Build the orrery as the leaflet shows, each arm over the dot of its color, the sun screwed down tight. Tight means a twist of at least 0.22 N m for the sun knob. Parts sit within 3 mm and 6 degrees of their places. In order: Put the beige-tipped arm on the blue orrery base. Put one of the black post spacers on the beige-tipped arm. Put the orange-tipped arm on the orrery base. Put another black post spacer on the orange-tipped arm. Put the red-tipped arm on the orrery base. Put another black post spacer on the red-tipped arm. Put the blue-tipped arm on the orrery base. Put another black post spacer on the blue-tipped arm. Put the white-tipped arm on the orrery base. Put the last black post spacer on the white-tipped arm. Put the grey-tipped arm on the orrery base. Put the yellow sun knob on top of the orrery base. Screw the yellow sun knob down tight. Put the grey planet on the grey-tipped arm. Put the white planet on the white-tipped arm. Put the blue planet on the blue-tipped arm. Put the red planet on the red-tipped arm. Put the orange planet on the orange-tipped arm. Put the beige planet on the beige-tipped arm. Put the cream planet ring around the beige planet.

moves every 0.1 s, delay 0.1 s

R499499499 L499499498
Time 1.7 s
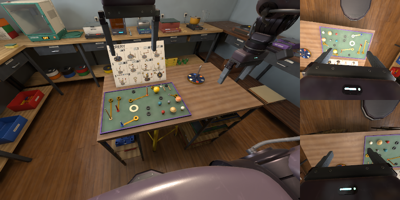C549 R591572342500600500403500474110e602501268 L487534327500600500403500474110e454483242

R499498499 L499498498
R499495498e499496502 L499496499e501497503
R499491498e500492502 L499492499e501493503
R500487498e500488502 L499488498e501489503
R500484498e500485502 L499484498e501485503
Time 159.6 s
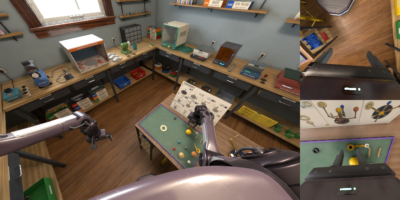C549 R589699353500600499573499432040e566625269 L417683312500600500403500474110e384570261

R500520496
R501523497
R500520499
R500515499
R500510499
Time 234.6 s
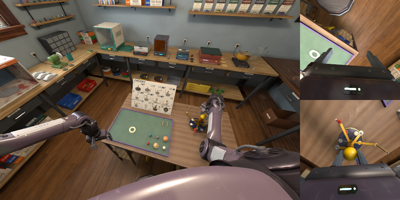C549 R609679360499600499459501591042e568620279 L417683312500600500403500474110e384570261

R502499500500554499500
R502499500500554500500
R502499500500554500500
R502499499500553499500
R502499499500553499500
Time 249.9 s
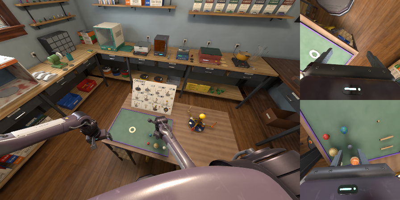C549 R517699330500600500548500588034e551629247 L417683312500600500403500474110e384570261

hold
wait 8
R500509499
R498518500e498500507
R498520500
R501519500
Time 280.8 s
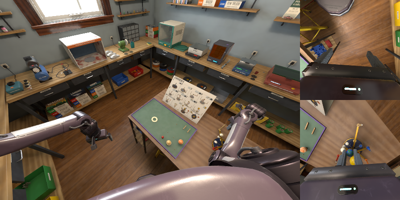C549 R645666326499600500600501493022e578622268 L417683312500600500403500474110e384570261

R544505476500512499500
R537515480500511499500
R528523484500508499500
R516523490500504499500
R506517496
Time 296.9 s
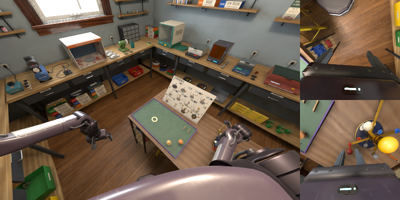C549 R617678306500600500600500503032e553629242 L417683312500600500403500474110e384570261

R461488509500485500500
R453503510500483501500
R453511510500482501500
R455514511500482500500
R457516510500482500500
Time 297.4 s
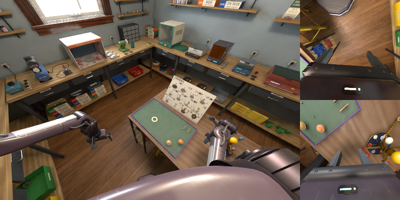C549 R592677313500600500593500536053e550627234 L417683312500600500403500474110e384570261

R458518509501482501500
R457520510501482501500
R457521511500482500500
R460524510500483500500
R466526507500486501500
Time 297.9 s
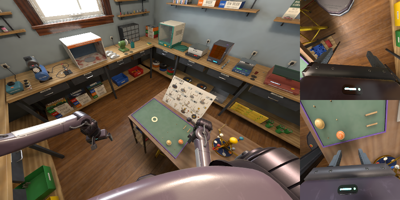C549 R571687318501600499578500563053e550627231 L417683312500600500403500474110e384570262

R477522505501492501500
R488516502501497501500
R495509500
R499503500500499500500
hold
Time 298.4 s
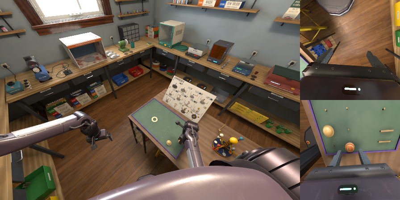C549 R561697320500600500570500571053e549627232 L417683312500600500403500474110e384570261

hold
hold
hold
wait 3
R500509499
R499518499
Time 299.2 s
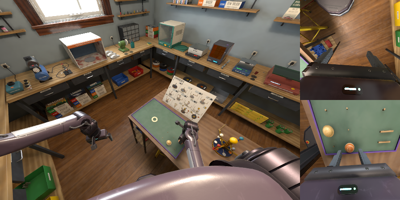C549 R562697320500600500570500572053e548627232 L417683312500600500403500474110e384570261

R499521499e499501504
R500519499
R501514499
R500509499
hold
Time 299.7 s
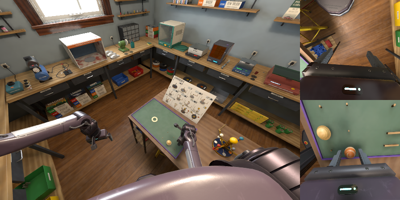C549 R561707320500600499570500572053e547627234 L417683312500600500403500474110e384570261

hold
R501499500501500500460
R501500499500500500460
R501500499500500500460
hold
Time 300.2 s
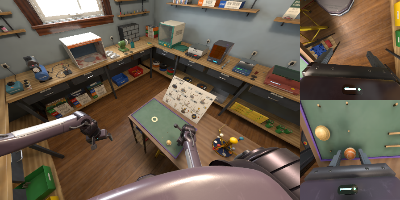C549 R561708320500600500570500572053e547627234 L417683312500600500403500474110e384570261

hold
R500499499500500500460
R500499499500500500463
hold
hold
R501494499
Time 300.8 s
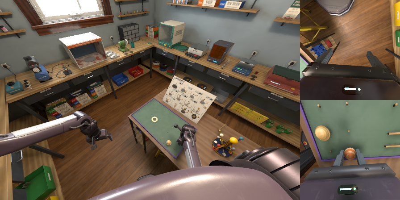C549 R561708320500600500570500572036e547627234 L417683312500600500403500474110e384570261

R501488499
R501481499500502500500
R502475499500504500500
R506465498500507500500
R510457497500511500500
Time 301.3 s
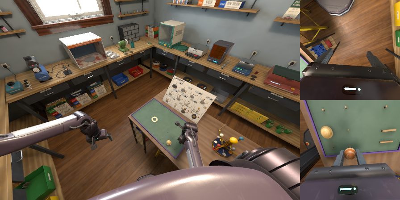C549 R562695320500600500574500567036e549627231 L417683312500600500403500474110e384570261

R517455495500513501500
R525458492499514501500
R534464490499515500500
R540471488500516500500
R545478487500516500500
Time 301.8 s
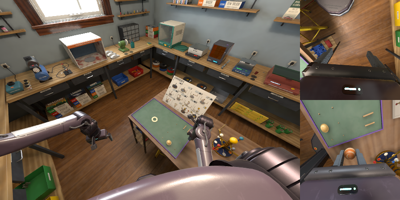C549 R577674315499600501590500544036e552626229 L417683312500600500403500474110e384570261

R547484486499517500500e501502509
R549488486499517499500
R550492486500517499500
R550493486500517500500
R550493485500517500500
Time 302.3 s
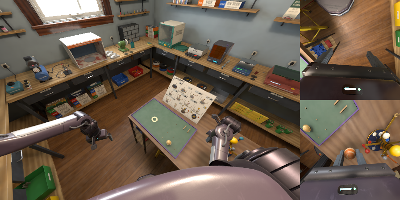C549 R604668308499600500599501513036e553628236 L417683312500600500403500474110e384570261

R550493485500517499500
R549493485499517499500
R549493485499517500500
R550493485500516499500
R549494485500516499500
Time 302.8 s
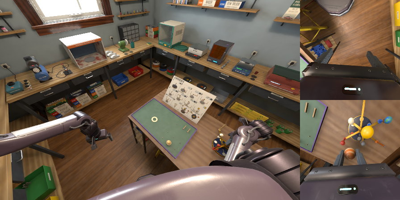C549 R634664299500600500597500478036e564628245 L417683312500600500403500474110e384570261

R549497485500515499500
R549502485500515499500
R547508486500514500500
R539517488500511500500
R529525490500509499500
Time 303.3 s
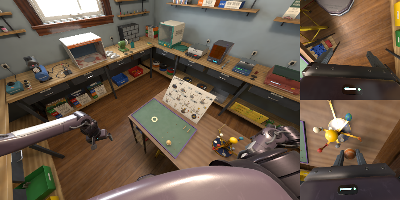C549 R656668293498600500589502455036e578624255 L417683312500600500403500474110e383570261

R516523494500505498500
R506517497
R501509498500500499500
R499503499
R499500499
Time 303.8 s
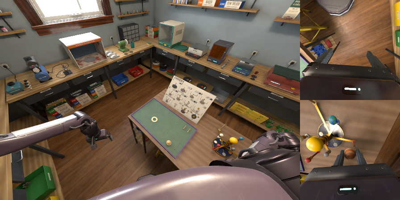C549 R661676292500600500587500451036e579623259 L417683312500600500403500474110e384570261

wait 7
R499499499
hold
hold
hold
hold
hold
hold
R505500496
R510502493
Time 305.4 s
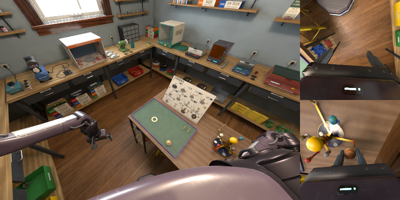C549 R662677291500600500587500451036e580623259 L417683312500600500403500474110e384570261

R510504494
R507505496
R503502497
hold
hold
